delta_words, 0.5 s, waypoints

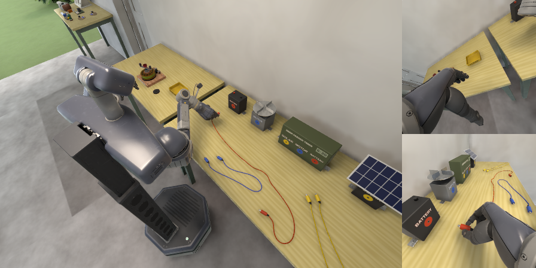R -8 850 847, 50 79 36, 59 0 -81, 3, tips 17 35 125, 16 60 125, 7 45 63, -11 43 56, -22 42 51. L -520 695 934, 0 100 0, -61 0 -79, 96, tips 15 12 123, 21 -106 124, 4 -106 125, -13 -107 122, -28 -104 102. Base. Camera 925, -9 77 63, 99 12 0

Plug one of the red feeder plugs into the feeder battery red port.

R right 43 down 14 away 33 tipaway 0 close 3t500509498i502490497m500500500r500500500l501499501 L near 1 tipaway 0 B500500500
